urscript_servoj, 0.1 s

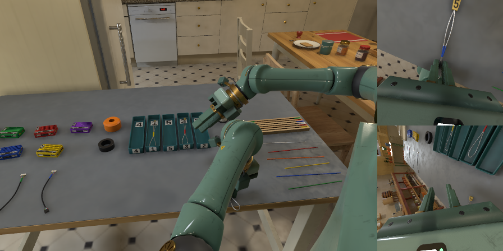R joints 26 71 -26 119 96 -50 64, 493 -271 139, 53 56 -63, -11 -69 -71, 30. L joints 57 -22 -78 71 83 -121 90, 346 -193 13, 6 -4 -100, -58 -82 0, 9. Torso joints 309. Camera 191 228 556, 46 -67 -58, -83 -56 -2
servoj([0.4485, 1.2363, -0.4456, 2.0727, 1.6839, -0.8757, 1.1105]) # right
rq_move(186) # right
servoj([0.9983, -0.3803, -1.3609, 1.2476, 1.4421, -2.1115, 1.5765]) # left
rq_move(233) # left
set_torso([0.309])

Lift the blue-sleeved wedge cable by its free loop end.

servoj([0.4489, 1.2355, -0.4459, 2.0713, 1.6847, -0.8761, 1.1092]) # right
servoj([0.9988, -0.3837, -1.3602, 1.2389, 1.4403, -2.1081, 1.5703]) # left
rq_move(240) # left
